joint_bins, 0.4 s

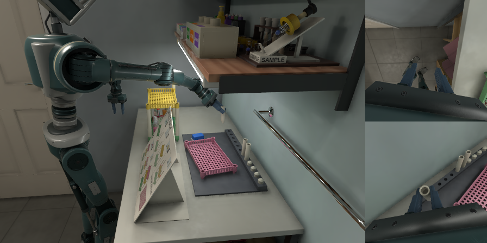R joints 81 11 -114 39 48 -70 -72, 704 -294 180, 46 -65 -61, -83 -55 -5, 20. L joints 32 62 -64 117 -125 78 98, 331 270 62, 0 0 -100, 70 -71 0, 46. Torso joints 503. Base. Camera -150 -1095 670, 53 73 -44, 81 -59 0

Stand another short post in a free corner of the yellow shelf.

143 105 121 152 132 89 156 0 128 128 128 128 128 128 128 106 128 128 128 128
